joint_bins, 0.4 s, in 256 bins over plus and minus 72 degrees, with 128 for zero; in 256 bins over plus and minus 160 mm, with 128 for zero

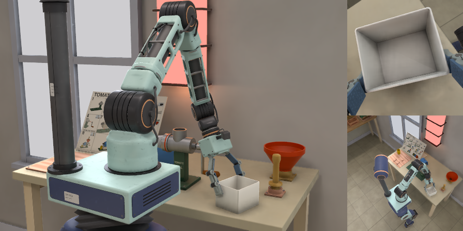R joints -5 42 -1 115 -43 39 -35, 432 -94 50, -10 -45 -89, -97 23 -1, 114. Torso joints 399. Base. Camera -815 -682 573, 82 54 -20, 55 -84 -1

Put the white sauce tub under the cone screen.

129 124 129 129 129 131 126 200 128 128 128 128
